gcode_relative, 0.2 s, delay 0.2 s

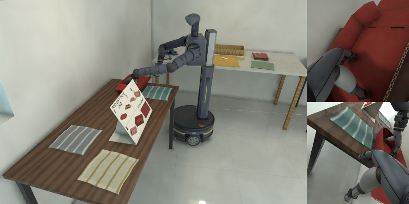R 391 86 821, 3 8 -100, 29 95 9, 96, tips 16 -12 123, 21 106 124, 4 106 125, -13 107 121, -28 105 102. L 646 319 795, 2 -2 -100, -62 79 -3, 96, tips 15 10 122, 21 -105 125, 4 -106 125, -13 -107 121, -28 -104 102. Base. Camera 375 2167 1703, 4 -87 -50, -100 -3 -1

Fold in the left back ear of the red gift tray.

T1 G91 G1 X0.0 Y0.0 Z0.0 A0.0 B0.0 C0.0 S95.7
T2 M100 (middle) -0.8 -1.2 0.4
